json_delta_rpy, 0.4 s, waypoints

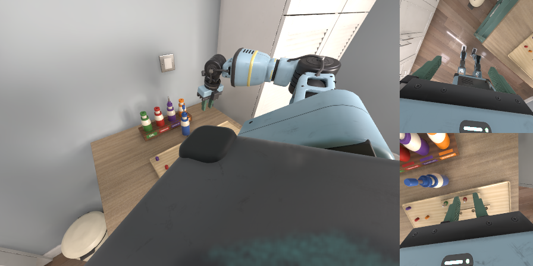R 362 -616 1053, 20 -10 -97, -41 -91 1, 30. L 340 132 1275, 0 0 -100, 0 -100 0, 110. Base. Head -60 42. Camera 90 -73 1422, 37 -64 -67, -87 -50 0

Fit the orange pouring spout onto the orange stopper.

{"right": {"position": {"x": -42.7, "y": -6.6, "z": -68.1}, "rotation": {"roll": 0.8, "pitch": 1.1, "yaw": 0.1}}, "left": {"position": {"x": 0.8, "y": 0.0, "z": -0.1}}, "base": {"forward": 0.0, "left": 0.1, "turn_left": 0.0}}
